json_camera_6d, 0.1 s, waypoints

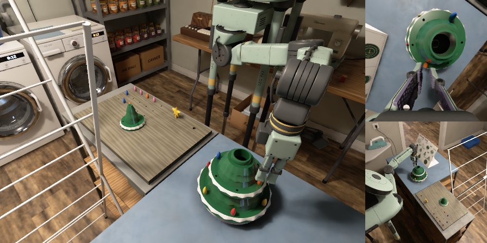R 203 122 523, -1 77 63, 26 -61 75, 17. Base. Camera 591, 1 -77 -63
{"arm": {"position": [0.203, 0.122, 0.523], "rotation": [-0.966, -0.171, 0.195, 0.259, -0.611, 0.748], "gripper": 0.017}, "base": [0.000, 0.000, 0.000]}

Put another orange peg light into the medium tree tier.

{"arm": {"position": [0.187, 0.080, 0.510], "rotation": [-0.966, -0.171, 0.196, 0.260, -0.612, 0.747], "gripper": 0.024}, "base": [0.000, 0.000, 0.000]}
